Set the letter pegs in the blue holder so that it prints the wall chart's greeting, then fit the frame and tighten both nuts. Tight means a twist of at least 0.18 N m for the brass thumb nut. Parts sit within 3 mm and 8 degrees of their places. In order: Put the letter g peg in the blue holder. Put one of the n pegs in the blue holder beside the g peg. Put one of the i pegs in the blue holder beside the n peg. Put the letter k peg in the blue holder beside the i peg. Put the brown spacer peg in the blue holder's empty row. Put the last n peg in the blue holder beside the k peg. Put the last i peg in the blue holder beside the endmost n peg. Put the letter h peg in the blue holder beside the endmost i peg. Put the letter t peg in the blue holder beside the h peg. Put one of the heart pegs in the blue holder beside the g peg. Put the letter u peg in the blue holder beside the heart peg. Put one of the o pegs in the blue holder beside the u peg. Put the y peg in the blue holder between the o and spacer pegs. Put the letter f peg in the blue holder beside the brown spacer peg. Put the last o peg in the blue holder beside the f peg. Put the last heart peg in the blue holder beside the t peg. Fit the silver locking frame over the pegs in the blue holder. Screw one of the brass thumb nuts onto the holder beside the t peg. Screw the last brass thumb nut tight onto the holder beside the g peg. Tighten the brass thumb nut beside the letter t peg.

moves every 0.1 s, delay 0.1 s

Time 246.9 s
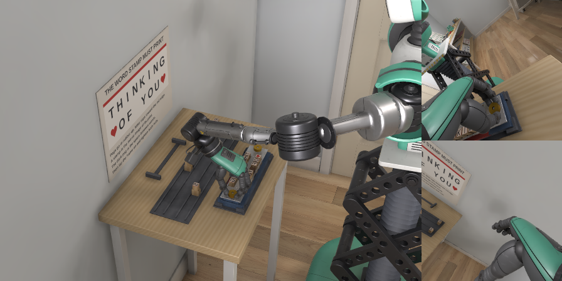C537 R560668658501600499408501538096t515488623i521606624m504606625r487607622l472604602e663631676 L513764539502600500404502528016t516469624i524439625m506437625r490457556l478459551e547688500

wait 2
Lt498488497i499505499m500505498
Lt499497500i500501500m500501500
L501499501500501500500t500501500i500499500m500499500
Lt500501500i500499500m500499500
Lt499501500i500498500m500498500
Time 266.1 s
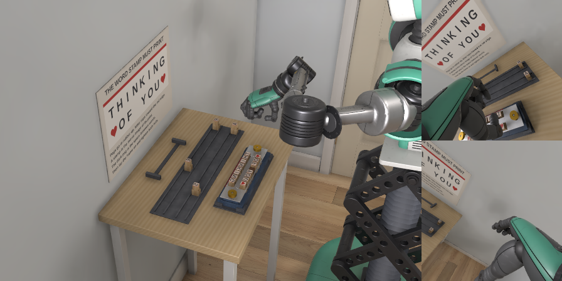C537 R560668658501600499408501538096t515488623i521606624m504606625r487607622l472604602e663630676 L534738589498600501597502475017t517476607i517430608m506457574r490460566l478461560e548676499

hold
hold
hold
hold
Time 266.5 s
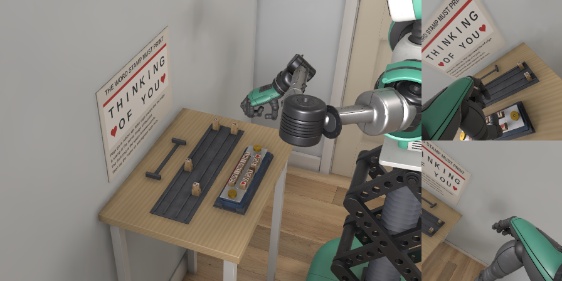C537 R560668658501600499408501538096t515488623i521606624m504606625r487607622l472604602e663630676 L534738589498600501597502475017t517476607i517430608m506457574r490460566l478461560e548676499

hold
hold
hold
hold
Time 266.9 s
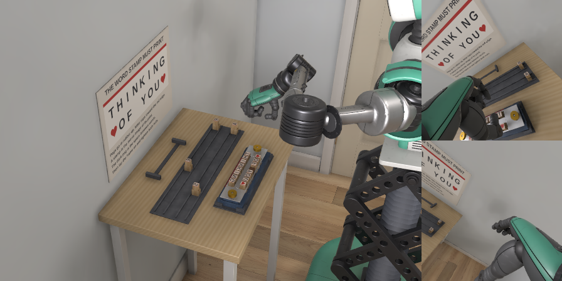C537 R560668658500600499408501538096t515488623i521606624m504606625r487607622l472604602e663630676 L534738589498600500597502475017t517476607i517430608m506457574r490460566l478461560e548676499

hold
hold
hold
hold
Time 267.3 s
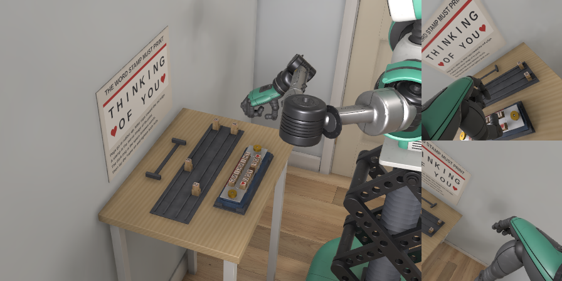C537 R560668658500600499408501538096t515488623i521606624m504606625r487607622l472604602e663630676 L534738589498600500597502475017t517476607i517430608m506457574r490460566l478461560e548676499

done
